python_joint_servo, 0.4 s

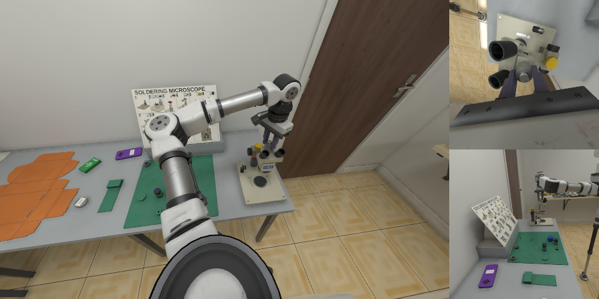R joints -22 97 77 104 80 101 160, 659 -244 265, 0 0 -100, 89 45 0, 31. Torso joints 634. Base. Camera 250 -10 677, 69 -9 -72, -13 -99 0
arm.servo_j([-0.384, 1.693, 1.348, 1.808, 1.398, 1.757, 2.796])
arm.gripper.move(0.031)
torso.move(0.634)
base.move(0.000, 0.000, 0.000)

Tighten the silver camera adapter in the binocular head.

arm.servo_j([-0.383, 1.695, 1.350, 1.806, 1.398, 1.758, 2.779])
arm.gripper.move(0.043)
